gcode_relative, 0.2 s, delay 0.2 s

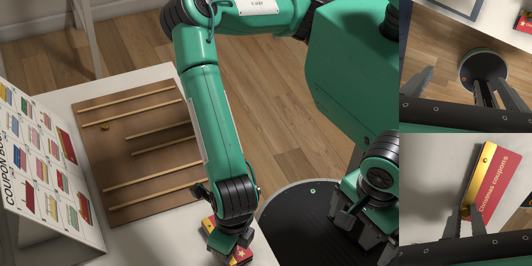R 547 100 40, 0 -1 -100, -90 -43 0, 17. L 400 280 233, 0 0 -100, 0 -100 0, 110. Base. Camera 905 539 1059, -36 -56 -75, -84 54 0

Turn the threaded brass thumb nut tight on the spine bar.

T1 G91 G1 X0.1 Y0.0 Z1.0 A0.0 B0.0 C0.0 S29.9
